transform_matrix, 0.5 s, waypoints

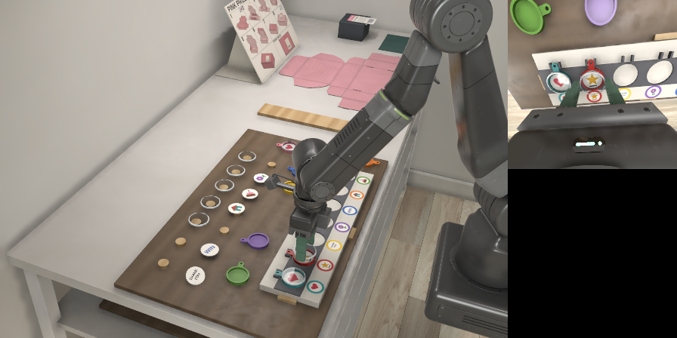R 440 120 63, 0 0 -100, -2 -100 0, 48. Base. Camera 223 1006 886, 30 -77 -56, -93 -37 2
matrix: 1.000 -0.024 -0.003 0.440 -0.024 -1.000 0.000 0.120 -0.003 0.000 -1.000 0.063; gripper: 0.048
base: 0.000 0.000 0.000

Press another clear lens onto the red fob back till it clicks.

matrix: 1.000 -0.024 -0.003 0.440 -0.024 -1.000 0.000 0.119 -0.003 0.001 -1.000 0.052; gripper: 0.038
